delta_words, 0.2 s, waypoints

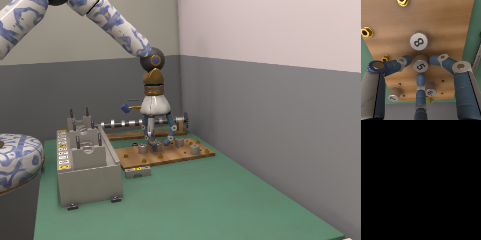R -85 314 1097, 0 100 0, 26 0 97, 37, tips 0 -27 147, 23 13 147, -22 13 146. Base. Camera 353, -1 22 98, 100 4 0

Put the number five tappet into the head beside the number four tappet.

R down 1 ccw 1 close 11t500505500i494497499m504498500 B500500500
